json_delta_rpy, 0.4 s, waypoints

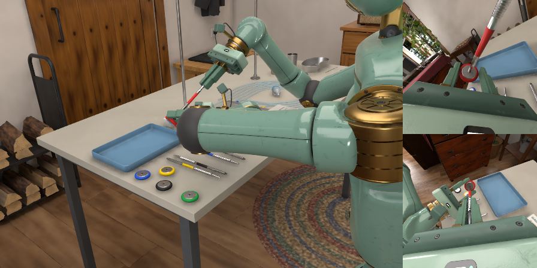R 593 -118 225, 39 71 -59, 91 -41 11, 7. L 644 -21 146, 98 20 -7, 8 -66 -75, 44. Camera 108 762 536, 45 -78 -42, -88 -48 -5

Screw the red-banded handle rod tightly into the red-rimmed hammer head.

{"right": {"position": {"x": -0.2, "y": 0.6, "z": -0.9}, "rotation": {"roll": 11.0, "pitch": 34.7, "yaw": -23.2}, "grip": 0.00}, "left": {"position": {"x": -0.1, "y": 0.0, "z": 0.6}, "rotation": {"roll": -0.1, "pitch": 0.0, "yaw": -0.1}, "grip": 0.31}}
